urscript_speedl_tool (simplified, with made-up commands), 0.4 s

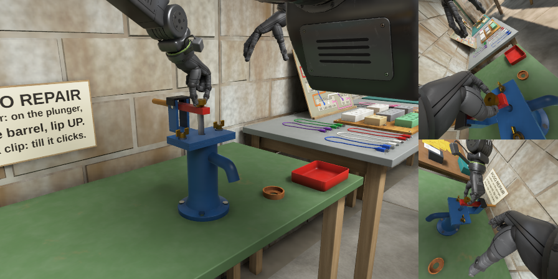R 151 22 873, 0 100 0, -99 0 15, 81, tips 13 -10 103, 18 89 104, 3 90 105, -11 90 102, -24 88 86. L -25 120 786, -1 100 0, -57 0 -82, 13, tips 13 -22 104, 14 -57 105, 6 -37 54, -8 -33 49, -18 -33 44. Base. Camera 414, -1 27 96, 100 2 0

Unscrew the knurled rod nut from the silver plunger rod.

right: speedl(in_tool([-0.002, -0.001, 0.000, 0.00, 0.00, 0.00]), a=5)
right: rq_move(0)
right: set_thumb([0.000, 0.000, 0.000])
right: set_index([0.000, 0.000, 0.000])
right: set_middle([0.000, 0.000, 0.000])
right: set_ring([0.000, 0.000, 0.000])
right: set_little([0.000, 0.000, 0.000])
left: speedl(in_tool([0.001, -0.001, -0.001, 0.00, 0.00, -1.45]), a=5)
left: rq_move(255)
left: set_thumb([0.000, 0.000, 0.000])
left: set_index([0.000, 0.000, 0.000])
left: set_middle([0.000, -0.001, -0.004])
left: set_ring([-0.001, -0.001, -0.002])
left: set_little([-0.001, -0.002, -0.003])
set_base([0.000, 0.000, 0.000])
